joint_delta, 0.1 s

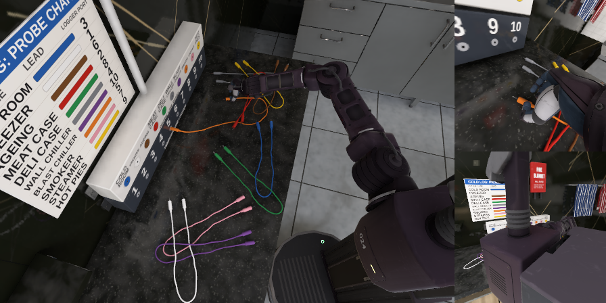R joints 104 96 -131 72 -130 38 -70, 347 -701 25, 42 -3 -91, -7 -100 0, 13, tips 14 22 90, 14 57 91, 5 36 62, -8 34 55, -18 33 50. Torso joints 734. Base. Camera 446 63 903, -5 -49 -87, -99 15 -3

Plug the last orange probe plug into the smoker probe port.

R467467454474493446569501t500499501i500500500m500500500r500500500l500500500 B500500500
